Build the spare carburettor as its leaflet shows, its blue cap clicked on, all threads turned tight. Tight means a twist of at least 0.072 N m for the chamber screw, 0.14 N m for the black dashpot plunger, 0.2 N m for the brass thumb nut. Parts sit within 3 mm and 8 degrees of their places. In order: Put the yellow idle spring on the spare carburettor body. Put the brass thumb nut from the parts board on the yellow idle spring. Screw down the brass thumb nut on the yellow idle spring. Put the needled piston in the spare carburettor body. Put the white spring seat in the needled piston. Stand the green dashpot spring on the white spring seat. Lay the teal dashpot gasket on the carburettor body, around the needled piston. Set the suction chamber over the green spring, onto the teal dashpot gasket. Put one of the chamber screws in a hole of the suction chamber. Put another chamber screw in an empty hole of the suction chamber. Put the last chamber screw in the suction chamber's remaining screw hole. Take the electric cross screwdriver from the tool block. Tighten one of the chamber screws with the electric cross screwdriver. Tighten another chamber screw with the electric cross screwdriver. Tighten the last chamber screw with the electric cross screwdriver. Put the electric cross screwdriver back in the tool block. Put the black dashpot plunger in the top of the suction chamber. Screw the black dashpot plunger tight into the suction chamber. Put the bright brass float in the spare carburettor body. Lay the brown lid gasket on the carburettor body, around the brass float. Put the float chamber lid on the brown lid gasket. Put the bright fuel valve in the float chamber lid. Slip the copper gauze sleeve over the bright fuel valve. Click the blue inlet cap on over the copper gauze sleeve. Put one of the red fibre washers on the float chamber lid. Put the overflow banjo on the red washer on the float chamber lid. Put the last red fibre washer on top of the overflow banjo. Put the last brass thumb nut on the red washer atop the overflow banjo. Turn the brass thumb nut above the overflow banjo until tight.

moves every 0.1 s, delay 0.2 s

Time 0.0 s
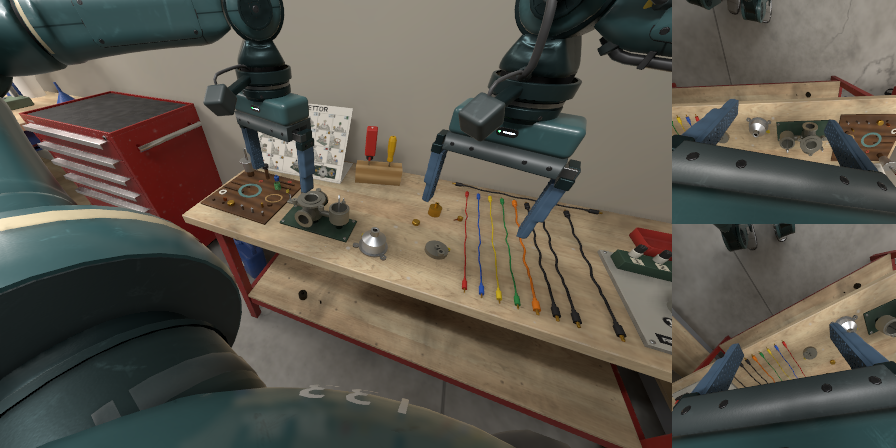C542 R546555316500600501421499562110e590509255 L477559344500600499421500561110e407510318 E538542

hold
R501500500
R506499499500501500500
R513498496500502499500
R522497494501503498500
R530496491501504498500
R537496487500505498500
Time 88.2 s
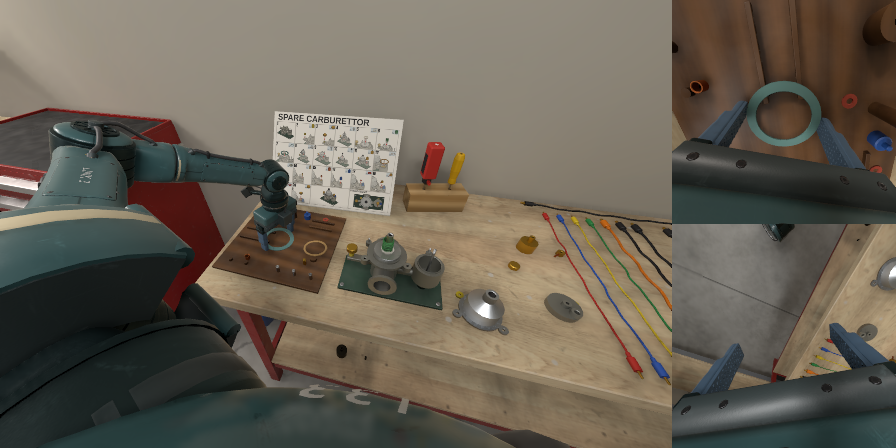C542 R615563246500600500463500593110e621527174 L458633381489599504560503580089e415544333 E538542

L514473494500500499500
L526469488
L535469484499500499500
L539471482499500498500
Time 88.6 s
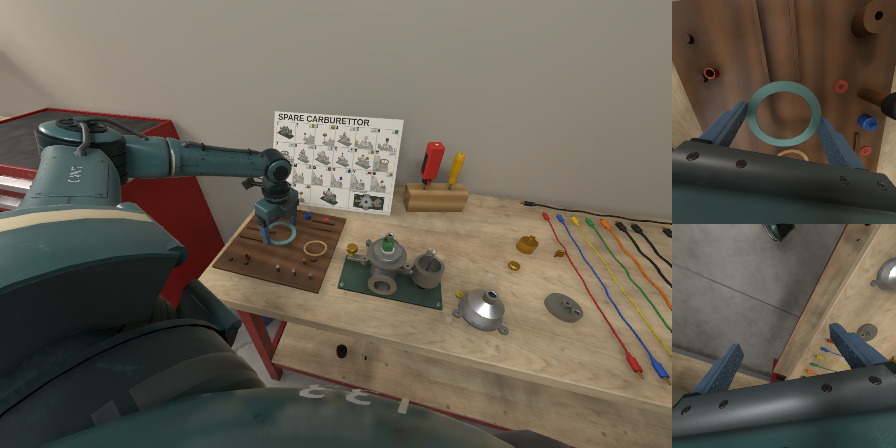C542 R615563246500600500463500593110e621527174 L463624379490599504560503580089e414543332 E538542

L539473482499500498500
L539473482499500498500e518488510
L540473482499500498500
L540472481499500498500
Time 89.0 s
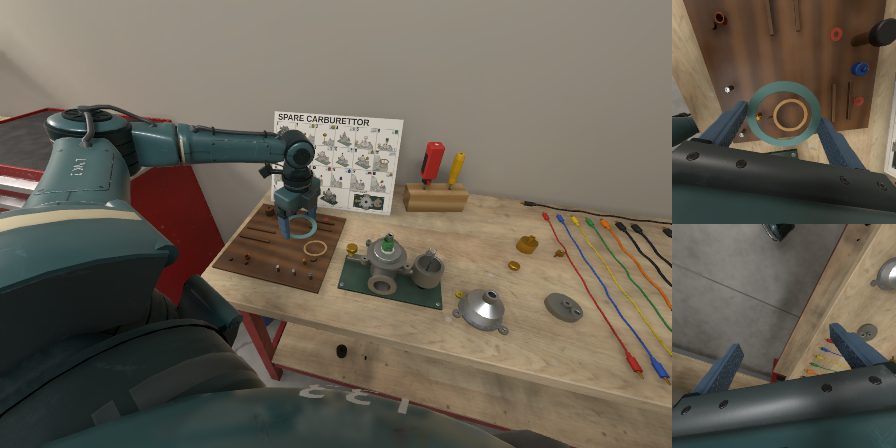C542 R615563246500600500463500593110e621527174 L479612371492600503560502580089e417540335 E538542

L540473481499500498500
L540473482499500498500
L541474482499500498500
L542477481499500497500
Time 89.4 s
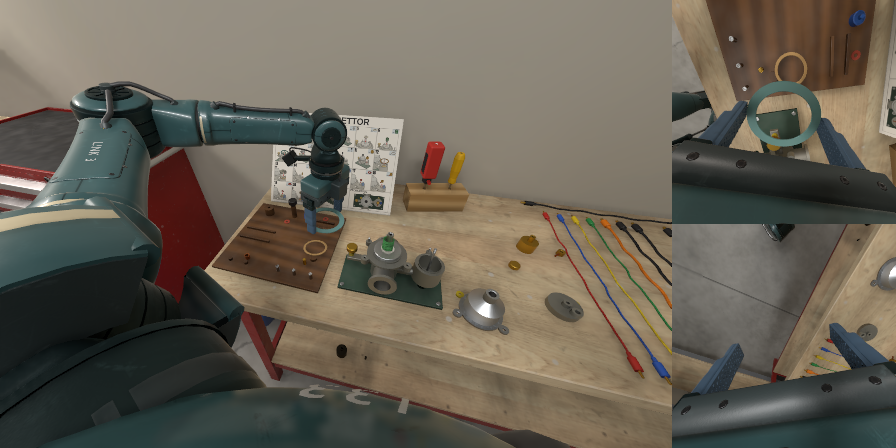C542 R615563246500600500463500593110e621527174 L497599363495600502560501580089e426534339 E538542

L543483480e533487508
L545489479499500498500e536487507
L546497479499500498500
L543506480499500498500
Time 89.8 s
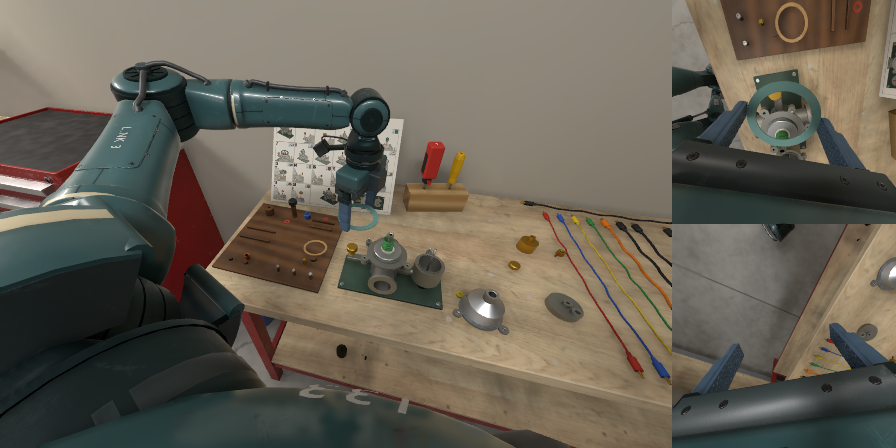C542 R615563246500600500463500593110e621527174 L515590354498600501560500580089e440529343 E538542

L527521488
L510534496
L501534499
L500526500e503507501
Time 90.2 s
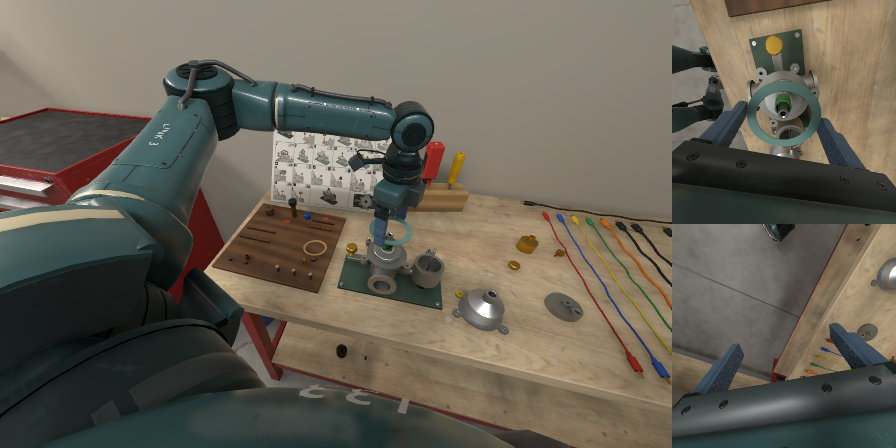C542 R615563246500600500463500593110e620527174 L530596348500600501560500580089e455529346 E538542

L500514500e501502500
L500504500
hold
hold
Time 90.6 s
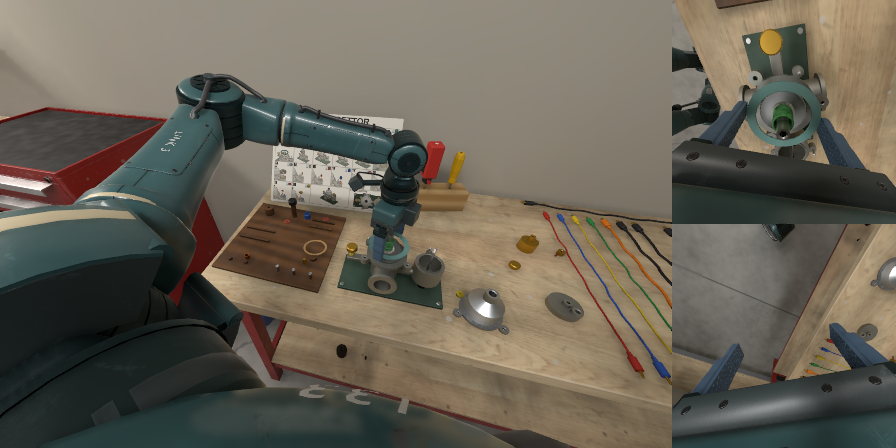C542 R615562246500600500463500593110e620526174 L530605347500600501560500580089e456532346 E538542

L500504500
L500508500
L499511500
L499512500
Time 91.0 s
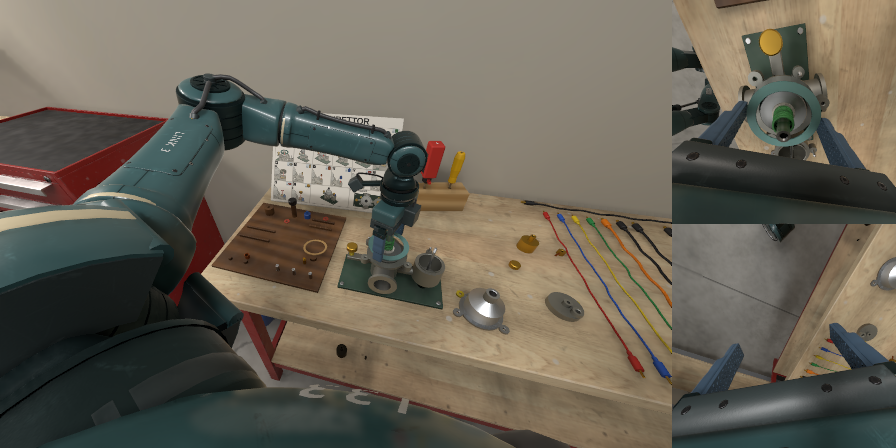C542 R615562246500600500463500593110e621526174 L530606347500600501560500580089e456533346 E538542

L500511500
L500509500
L500505500
hold
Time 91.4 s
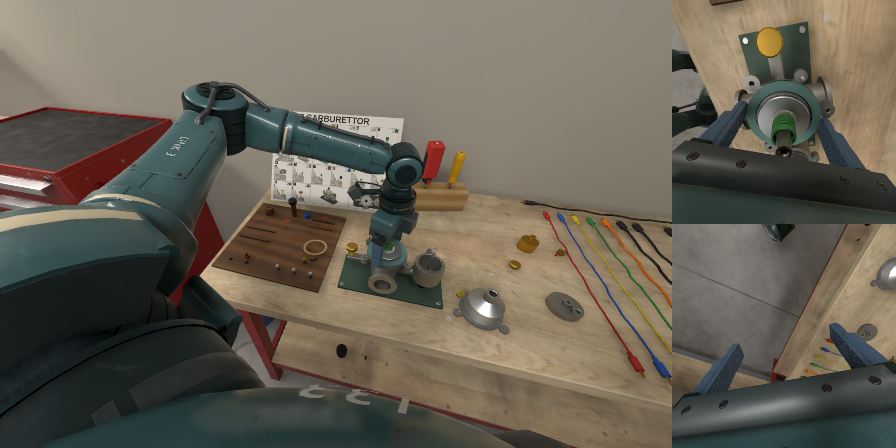C542 R615562246500600500463500593110e621526174 L530610347500600500560500580089e457535346 E538542

hold
L500503500500501500508
hold
hold
hold
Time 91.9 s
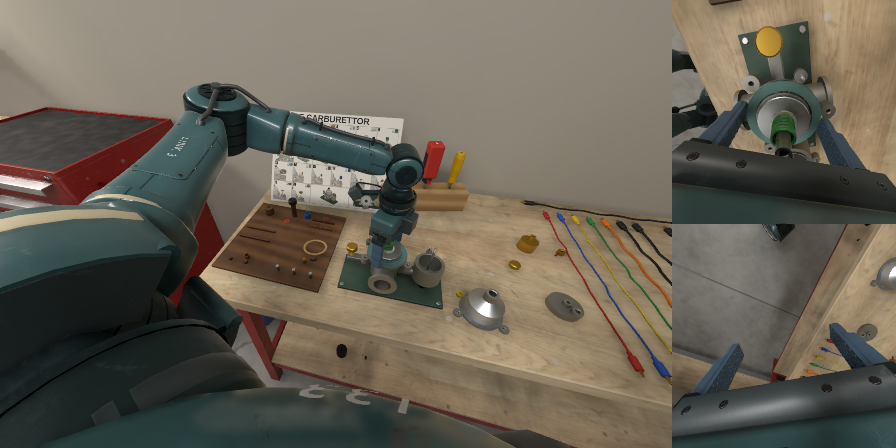C542 R615562246500600500463500593110e621526174 L530610348500600500561500579093e457535347 E538542

hold
hold
L500489500
L500477500
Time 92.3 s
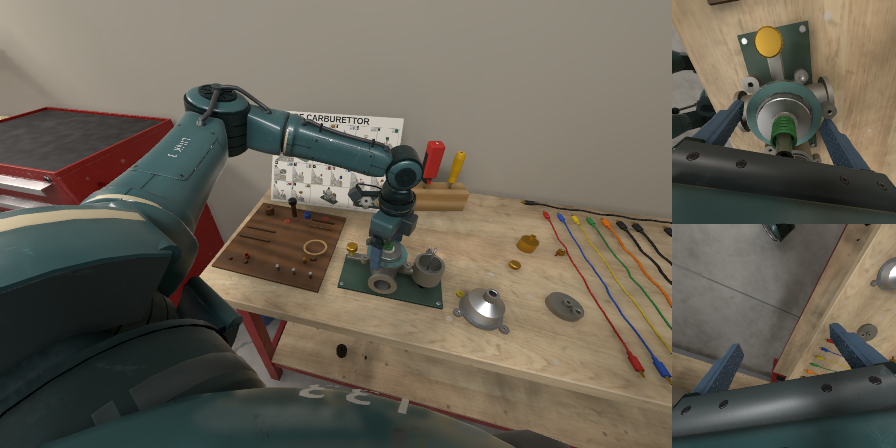C542 R615562246500600500463500593110e621526174 L530611347500600500561500579097e457536347 E538542

L500466500
L502461499
L510463495e507482498
L522469490500500500497e519481497
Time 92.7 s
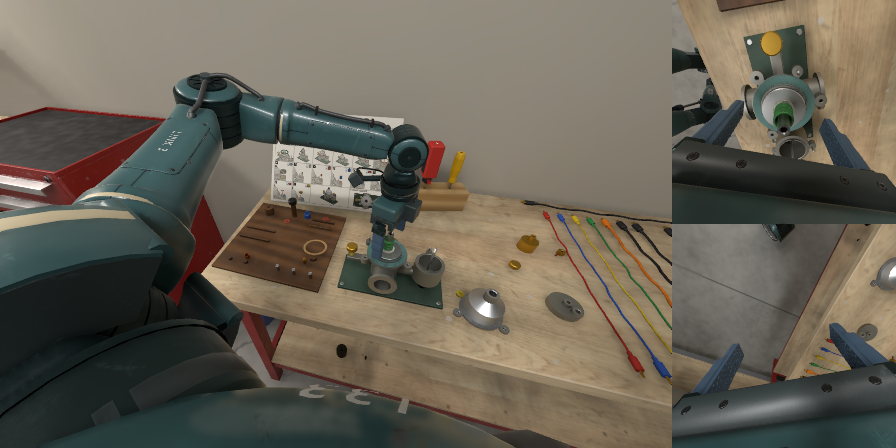C542 R615562246500600500463500593110e621526174 L530600347500600500561500579097e456532346 E538542

L535482485
L544494481499500500497
L548502479
L548506479500500500497
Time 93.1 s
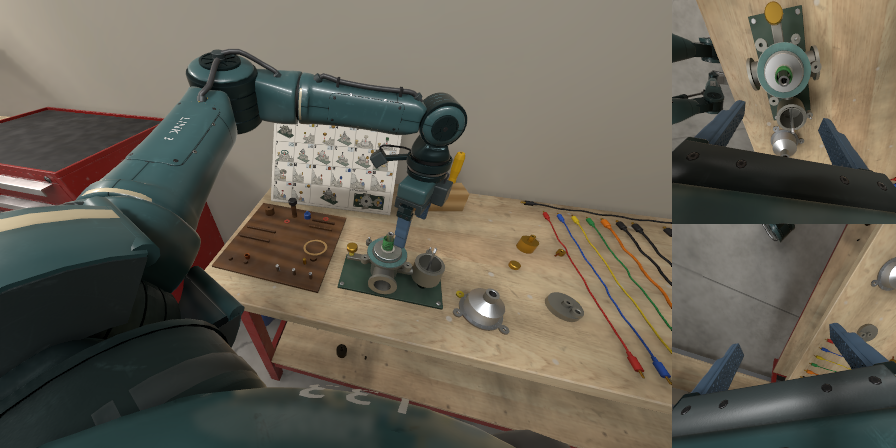C542 R615562246500600500463500593110e621527174 L541590342500600500561500579091e464526345 E538542

L547510479e548504487
L546515480500500499497e547506484
L543522481
L540528483500500500497
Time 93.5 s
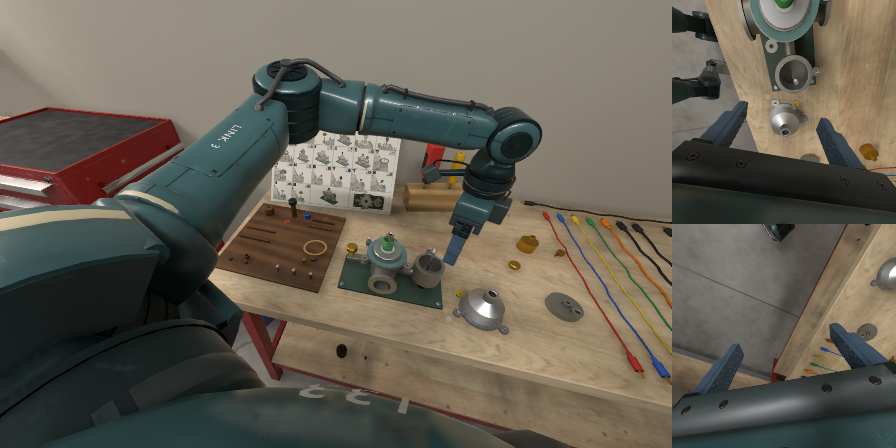C542 R615563246500600500463500593110e621527174 L562593333499600500561500579085e485528341 E538542

L536533485
L531535487500500499497
L520531492
L509525497500500500497
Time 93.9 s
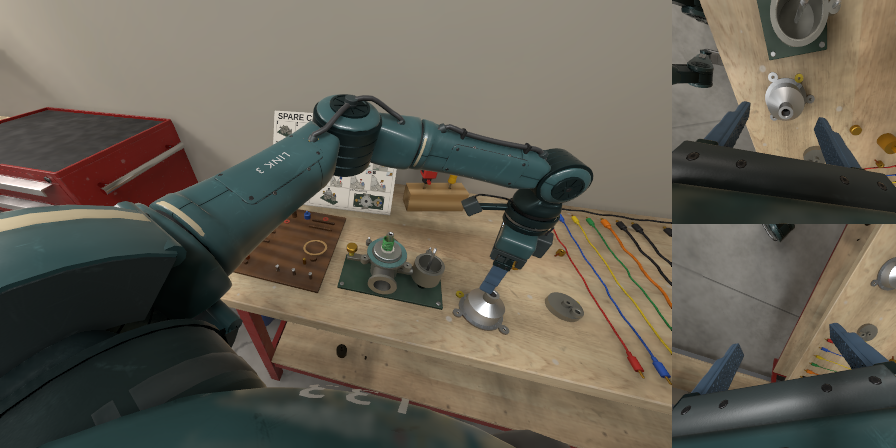C542 R615562246500600500463500593110e621527174 L579605325499600500561501579079e503535332 E538542

L502514500
L500504500501500499497
L500500500
L500500500500500500497
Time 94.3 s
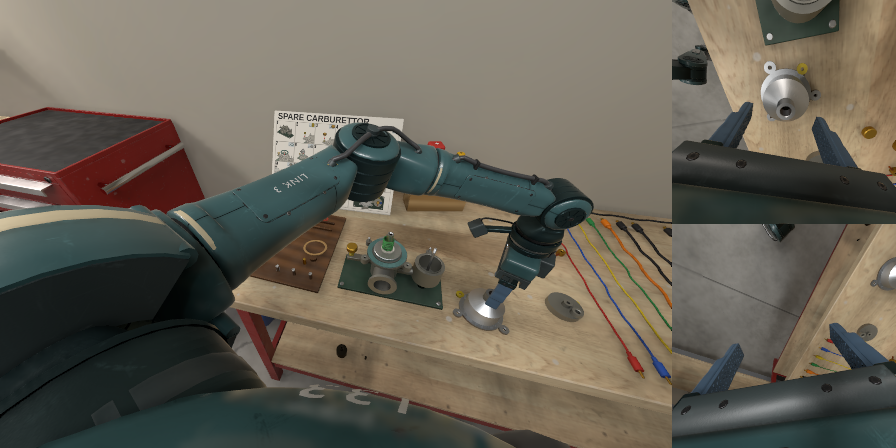C542 R615562246500600500463500593110e621527174 L583614324500600500561500579073e510543328 E538542

L500500501
L500500500500500500497
hold
L500503501500500500474
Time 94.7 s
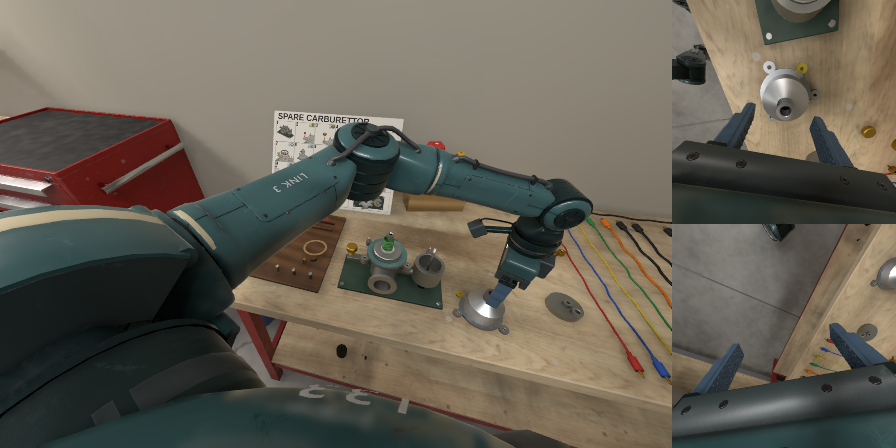C542 R615562246500600500463500593110e621527174 L583614324500600500561500579067e509543328 E538542

L500510502e503501498
L500516502e502506498
L501517501e501511498
L500514501e503508498
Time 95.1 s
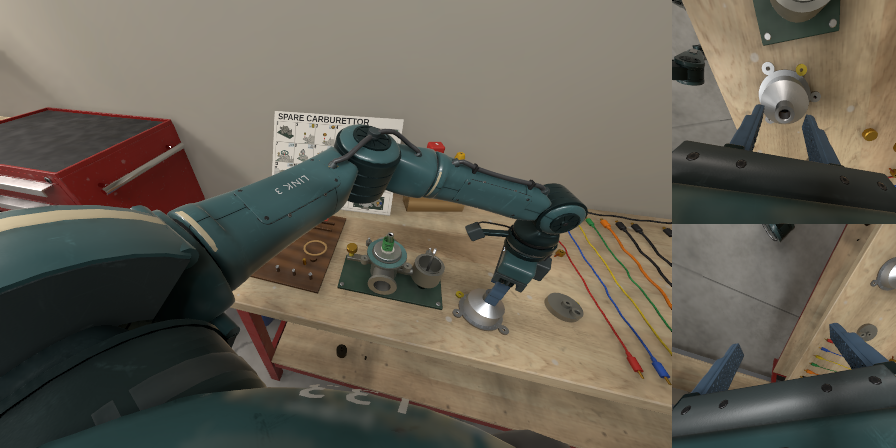C542 R615563246500600500463500593110e621527174 L583617324500600500561500579045e510544328 E538542

L500506500e501502499
L500502500
hold
L500500500500499500460
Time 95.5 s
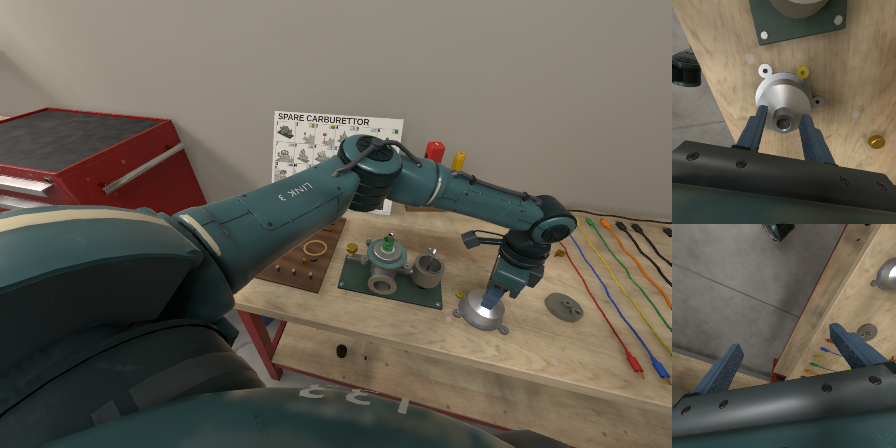C542 R615563246500600500463500593110e621527174 L583622324500600500561500579041e510547327 E538542

hold
L500500500500500500500
hold
hold
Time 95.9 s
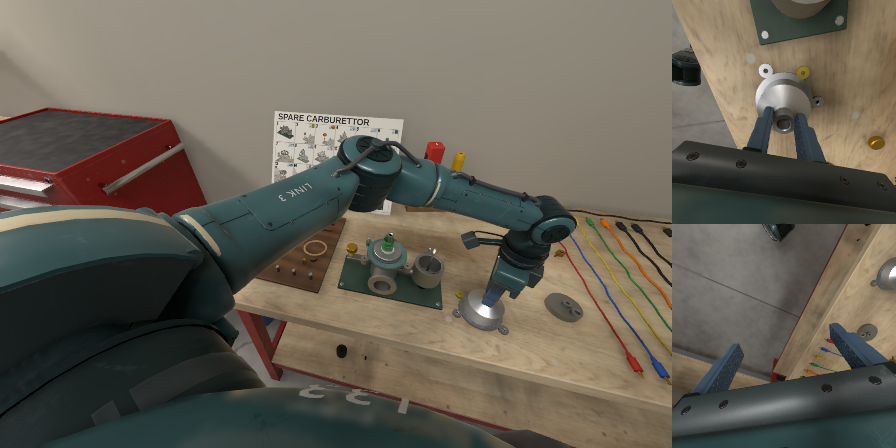C542 R615563246500600500463500593110e621527174 L583622324500600500560500580025e510547327 E538542

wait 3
L500490500
L499478501
L495464502500499500500
L489455504500498500500
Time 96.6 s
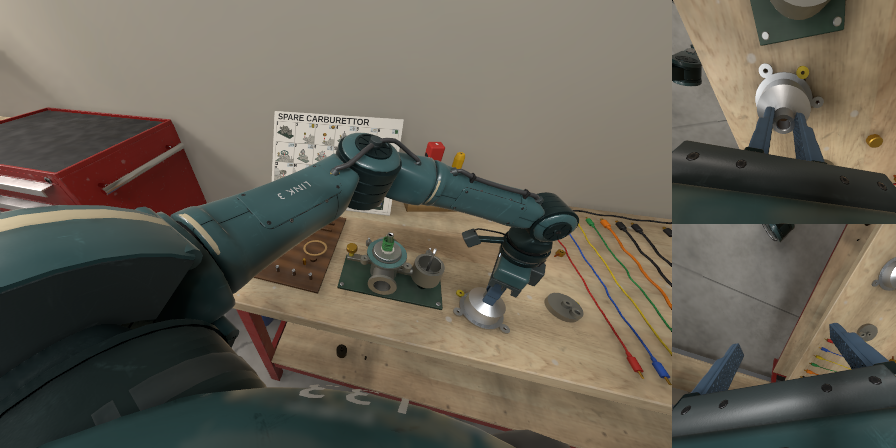C542 R615563246500600500463500593110e620527174 L583619325500600500561500580025e510546327 E538542

L486450506500497500500e483469511
L483450507499497500500e481468510
L480451508499496500500
L476454509500496500500
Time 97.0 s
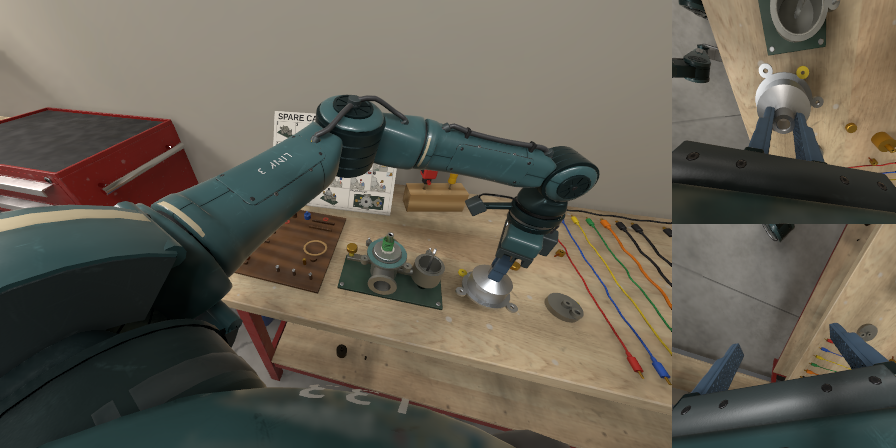C542 R615563246500600500463500593110e621527174 L578600327500600500558500582025e505535331 E538542

L469462513500496500500
L462470516500496500500
L456479519500496500500e456488515
L453486519499497500500e453490513
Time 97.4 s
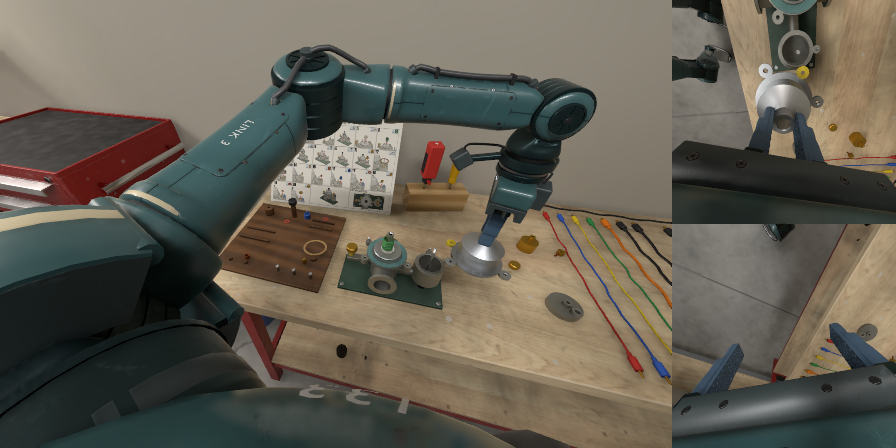C542 R615562246500600500463500593110e621527174 L566581332501600500553500585025e493524337 E538542

L452491520499497500500e452496511
L452494520500496500500e452499508
L452497521500496501500e453501505
L455502519500497501500e456503502
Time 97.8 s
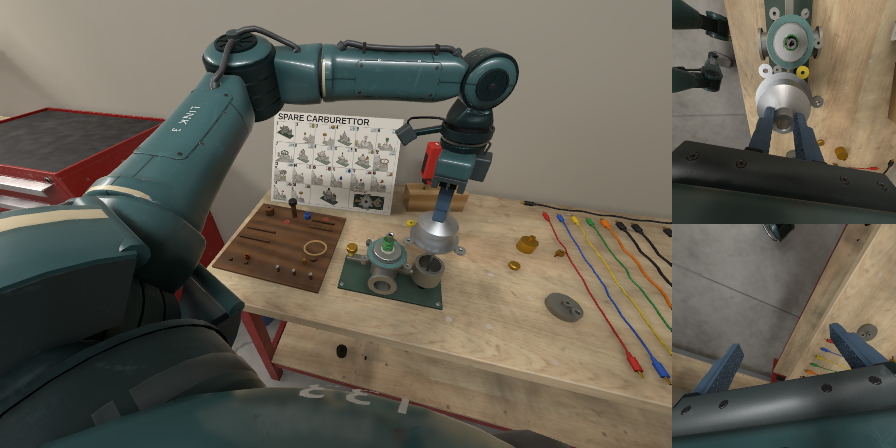C542 R615563246500600500463500593110e621527174 L546576340502600499548500588025e472521342 E538542

L470518513
L487533506500499500500
L497535502
L500527501
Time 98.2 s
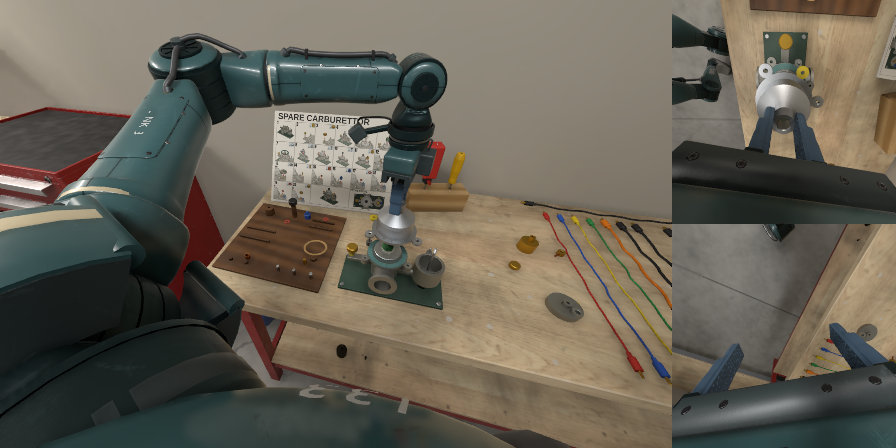C542 R615562246500600500463500593110e621527174 L530580347501600499545500589025e455523344 E538542

L500514500
hold
hold
L500505500
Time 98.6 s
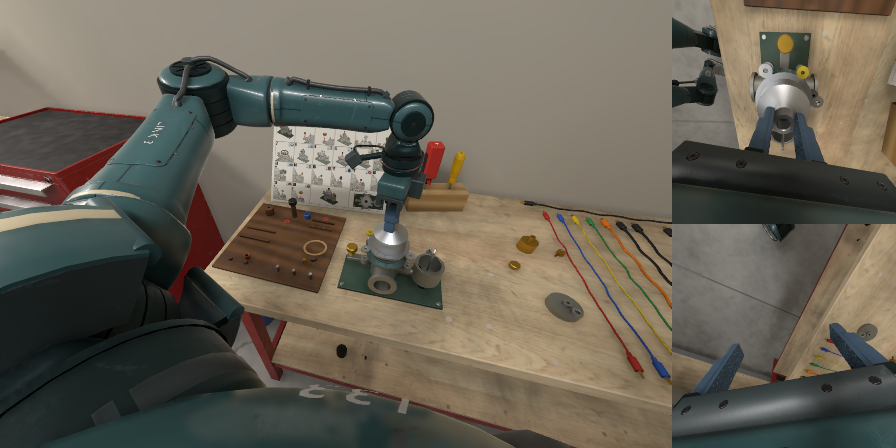C542 R615563246500600500463500593110e621527174 L530590347501600499544500590025e454528345 E538542

L500510500500501501500
L500512500
L501510500500500500500
L500508499
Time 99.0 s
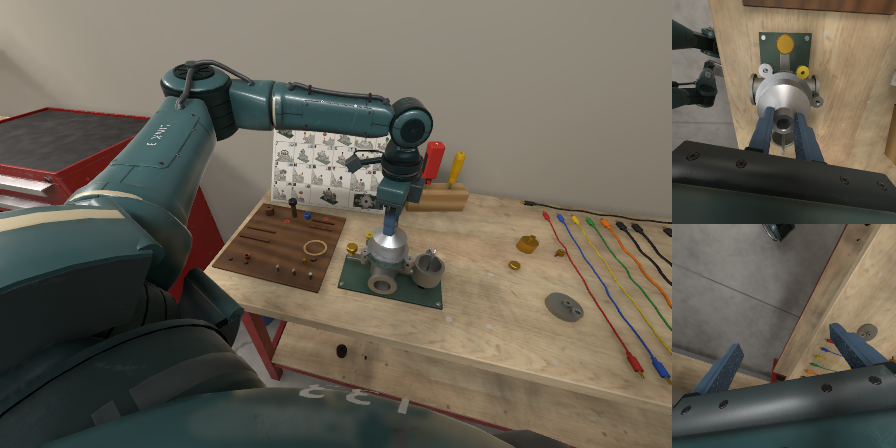C542 R615563246500600500463500593110e621527174 L530593347500600499545501589025e454529345 E538542

L500508499
L500505500
hold
hold
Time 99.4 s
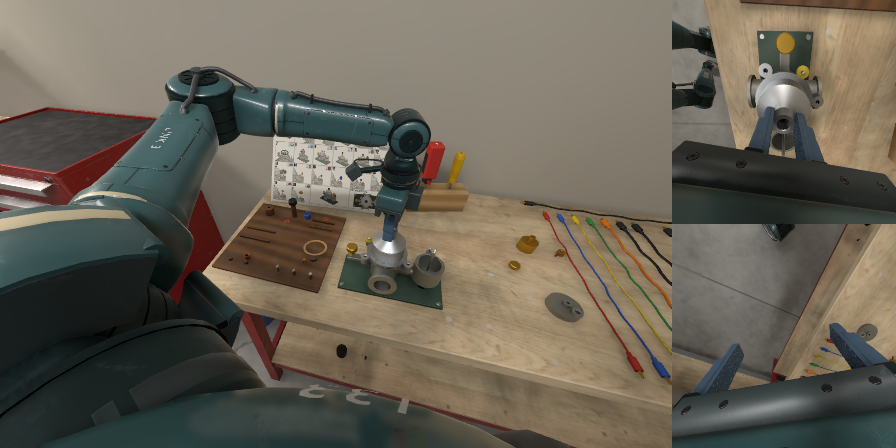C542 R615563246500600500463500593110e621527174 L530596347501600499545500589025e454531346 E538542

L500503500500500500510
L500503500500500500508
hold
L500499500
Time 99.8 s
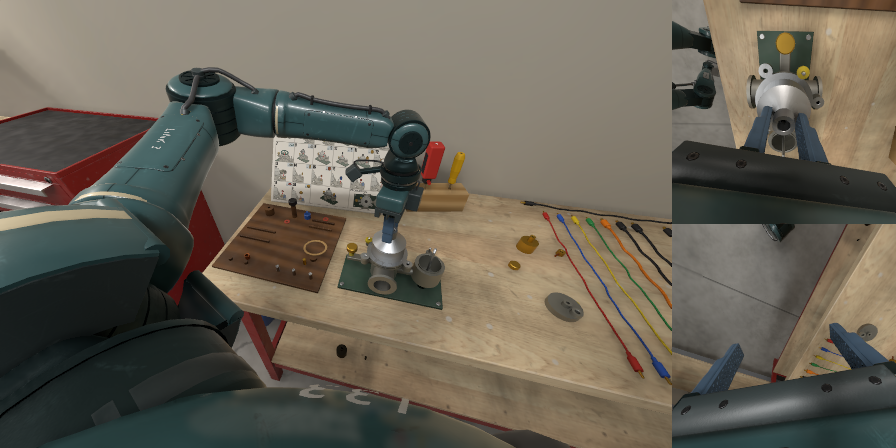C542 R615563246500600500463500593110e621527174 L530597347501600499545500589034e454531346 E538542

hold
hold
hold
L500490500e499493499
L497480500e496489498
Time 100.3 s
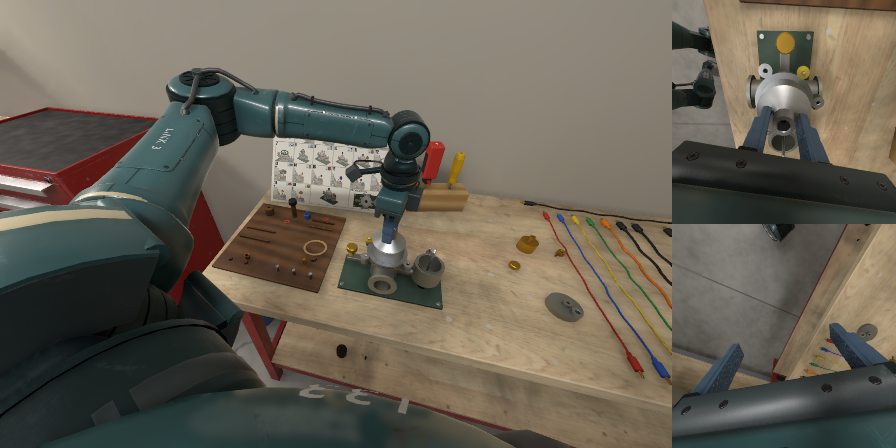C542 R615563246500600500463500593110e621527174 L530597347501600499545500589033e454531346 E538542

L486476501e485489497
L472478502500499500491
L461492503500498500500
L454509503
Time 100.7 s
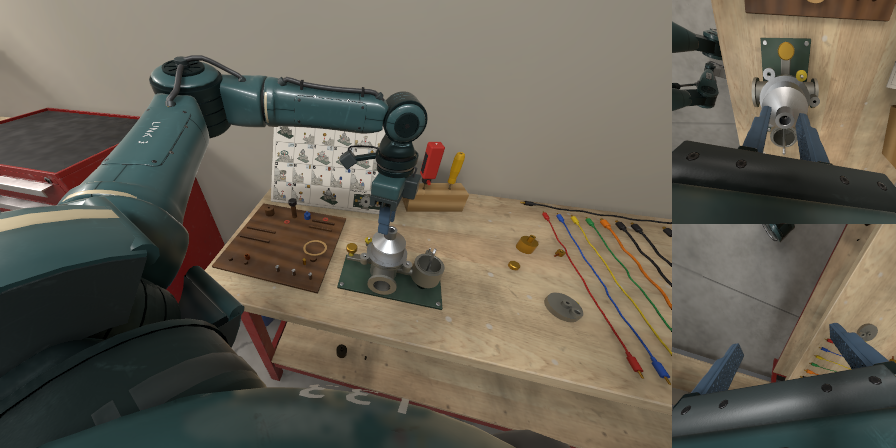C542 R615563246500600500463500593110e620527174 L525589348501600500545500589033e451528345 E538542

L453520504500498501500
L455525503
L457528503500498500500
L457528503
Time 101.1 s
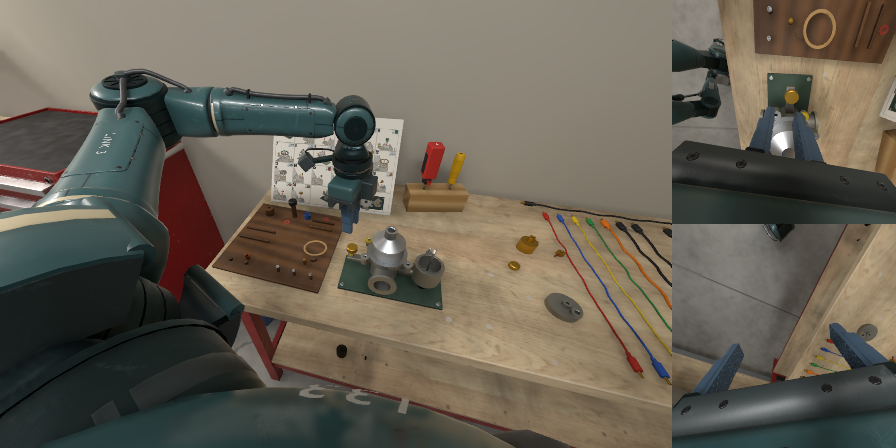C542 R615563246500600500463500593110e621527174 L506593349501600500542500591024e433531342 E538542

L456527503500498501500
L456527503
L456527503501498501500
L456527503
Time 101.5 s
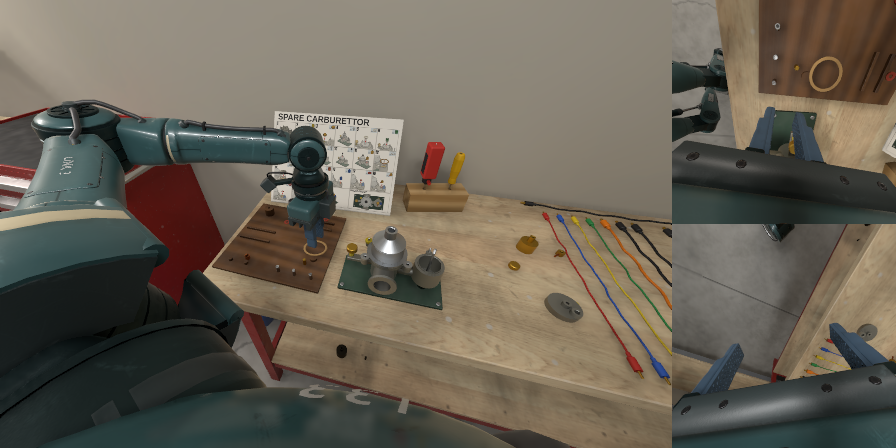C542 R615563246500600500463500593110e621527174 L487606350500600499540500592024e416538334 E538542

L457527503500498500500
L461527503500498500500
L474525502
L488521501
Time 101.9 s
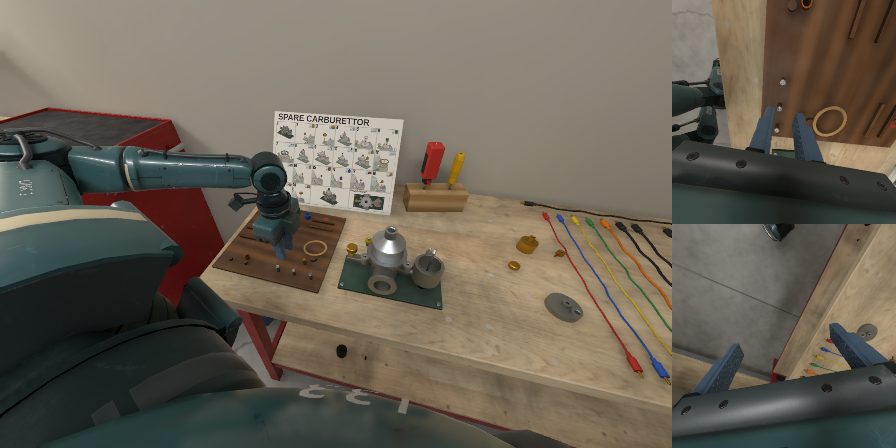C542 R615563246500600500463500593110e621527174 L468618352500600500537500593024e403543323 E538542

L496512501
hold
L501500500
hold
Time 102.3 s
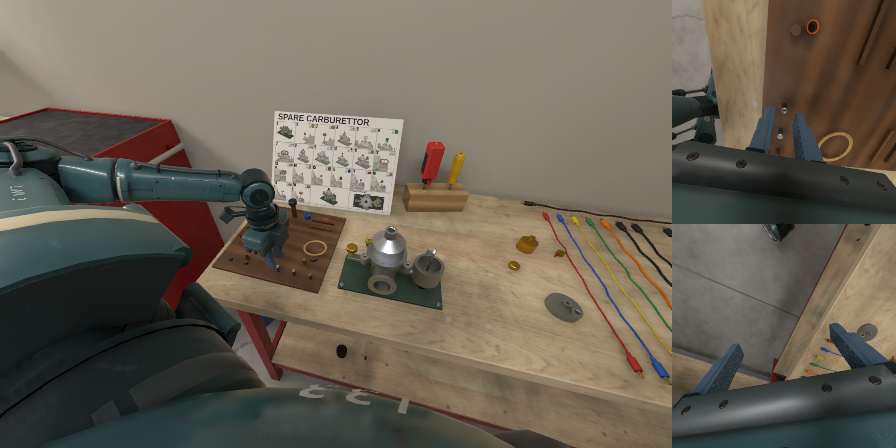C542 R615563246500600500463500593110e621527174 L463625352500600500537500593024e400544320 E538542

hold
hold
L500504500500493500500
L501509500500487500500
L501512500500488500500
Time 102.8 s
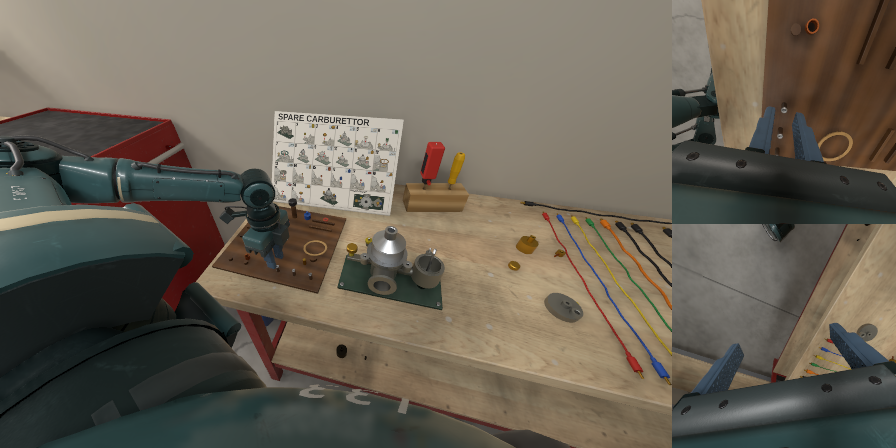C542 R615563246500600500463500593110e621527174 L463625352500600500537500593024e400544320 E538542

L500513500500492500500
L500508501500496500500
hold
L500500500
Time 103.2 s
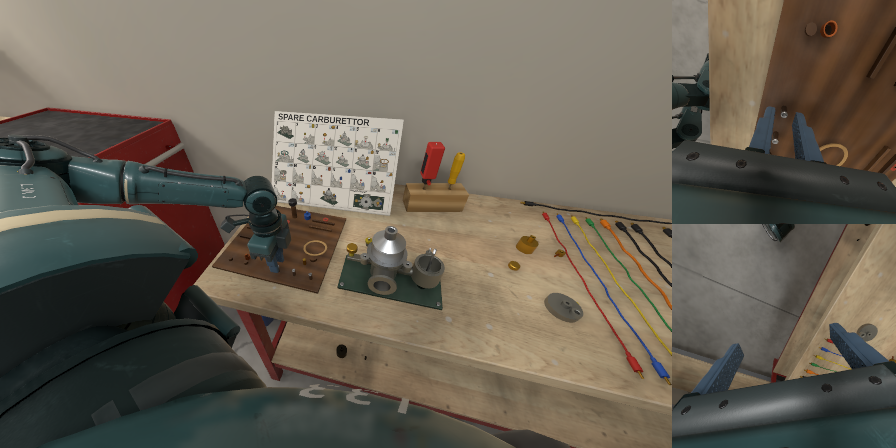C542 R615563246500600500463500593110e621527174 L463630352500600500522500598024e401544321 E538542

L500500500500500500496
hold
L500500500500500500496
hold
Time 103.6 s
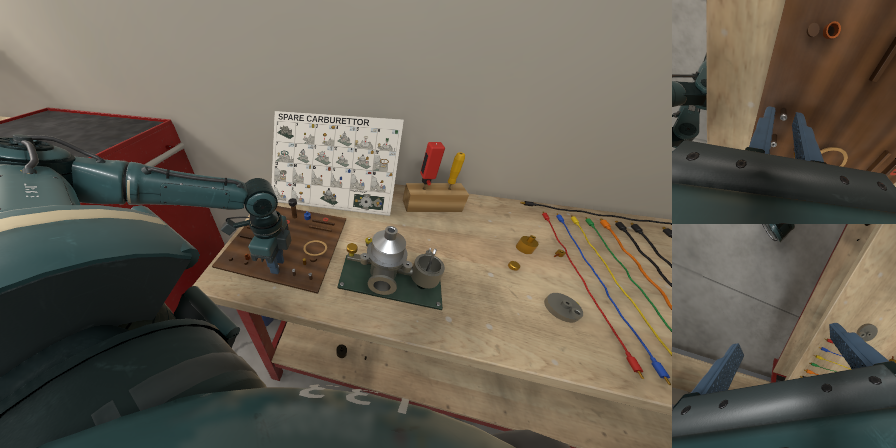C542 R615563246500600500463500593110e621527174 L463630352500600500521500598020e401544322 E538542

L500500500500500500496
hold
L500500500500500500497
hold
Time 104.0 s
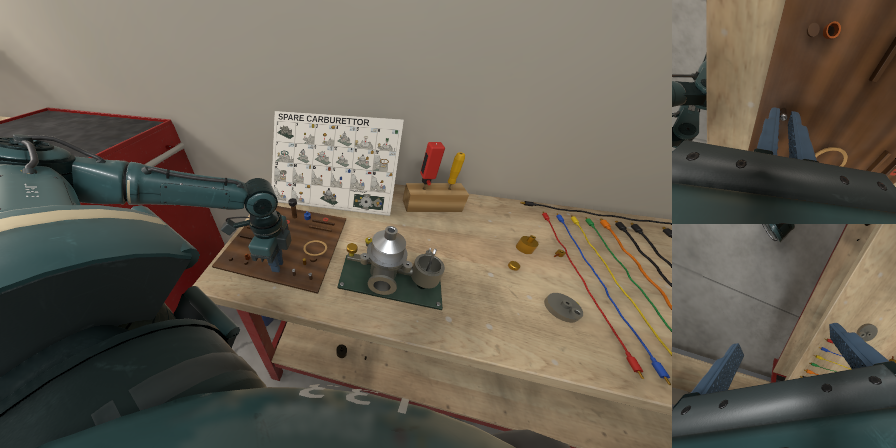C542 R615563246500600500463500593110e621527174 L463630352500600500520500598012e401544322 E538542

L500500500500500500497
hold
hold
hold
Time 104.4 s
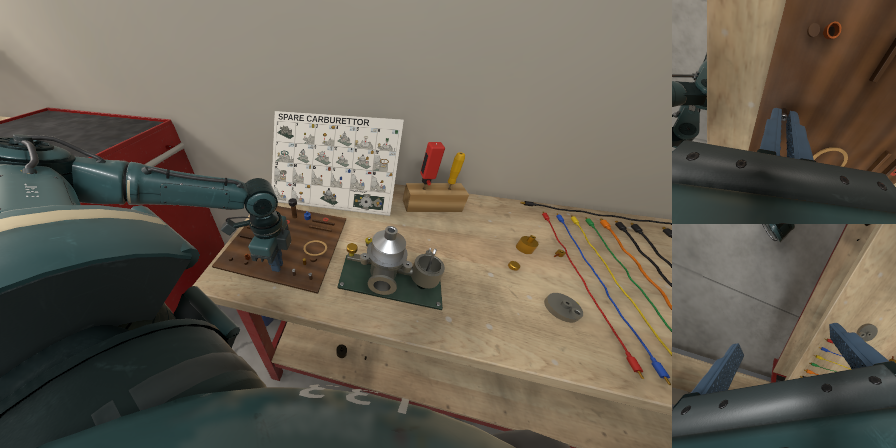C542 R615563246500600500463500593110e621527174 L463630352500600500520500598008e401544322 E538542

L500490500
L500478500
L502466499
L505461499
L519464497
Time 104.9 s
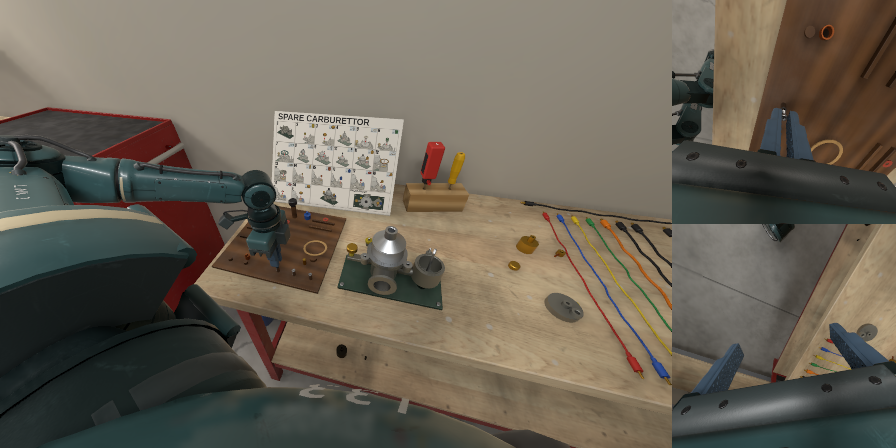C542 R615563246500600500463500593110e621527174 L463624352500600500520500598008e400544320 E538542

L534472494
Re500501500 L544478493e528490528
L548481492
L549482493
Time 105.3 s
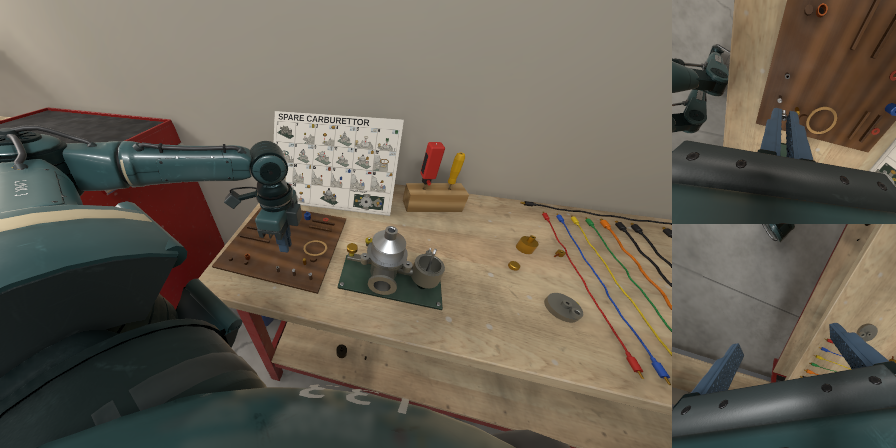C542 R615563246500600500463500593110e621527174 L474610350500600500520500598008e402543323 E538542

L549483492
L549482492
L548483492499500499500e544484520
L548485492
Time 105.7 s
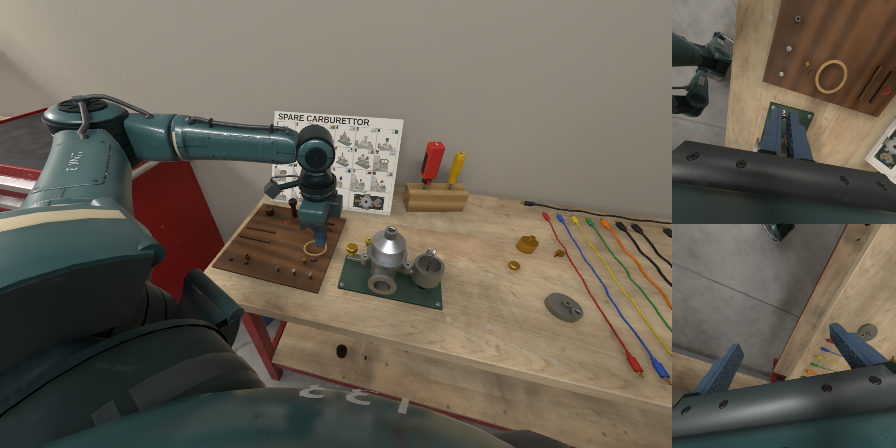C542 R615563246500600500463500593110e621527174 L495601347499600501520500598008e419537336 E538542

L545488493
L530501495
L514513498
L504512500
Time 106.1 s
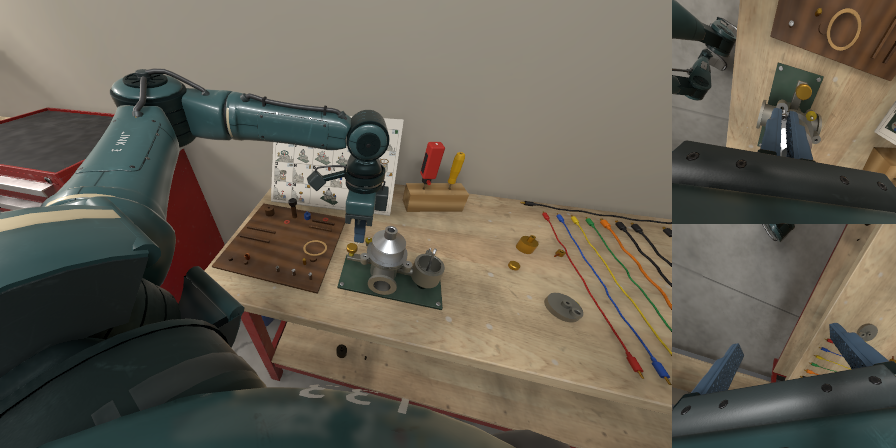C542 R615563246500600500463500593110e621527174 L515596344500600500520500598008e438531343 E538542

hold
hold
hold
L499504500500500501500
L499508499
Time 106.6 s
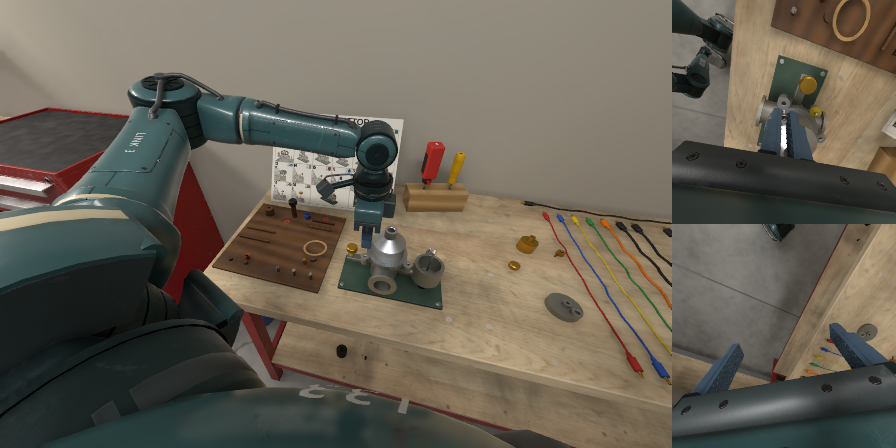C542 R615563246500600500463500593110e621527174 L517600344500600500520500598008e442532344 E538542

L500512500
L500513500
L500512500
L500510500
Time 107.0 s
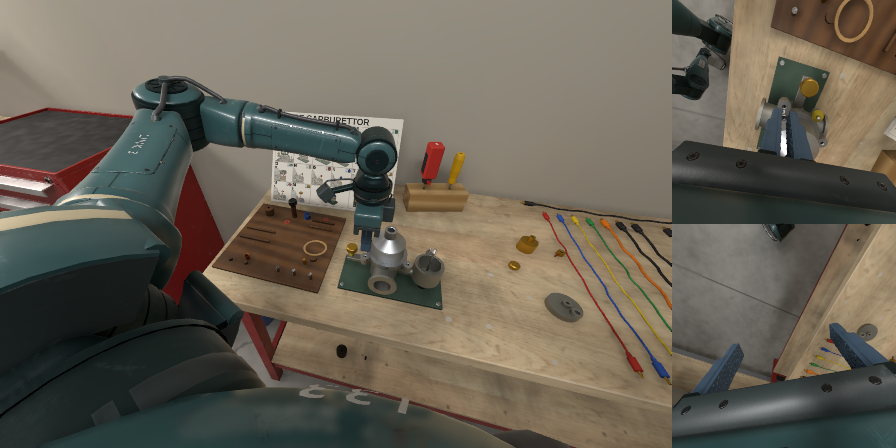C542 R615563246500600500463500593110e621527174 L517603343499600500520500598008e443534345 E538542

L500509500
L500509500
hold
L499505500
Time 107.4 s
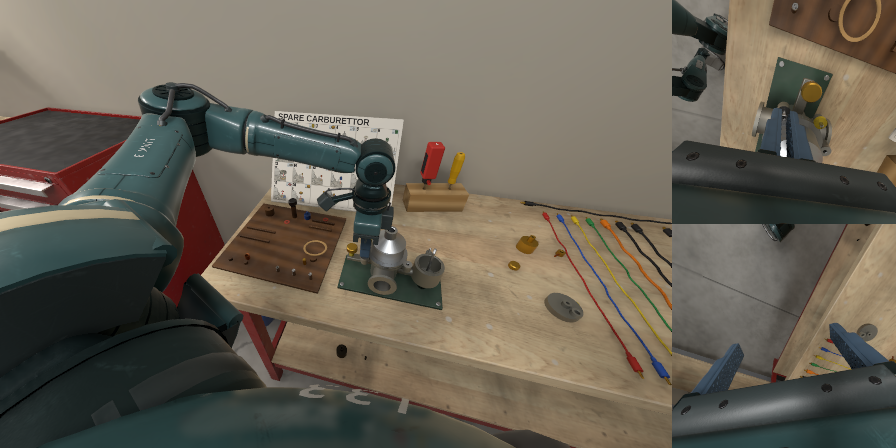C542 R615563246500600500463500593110e621527174 L517607343499600500520500598008e443536345 E538542

hold
hold
L498501500
L498499500
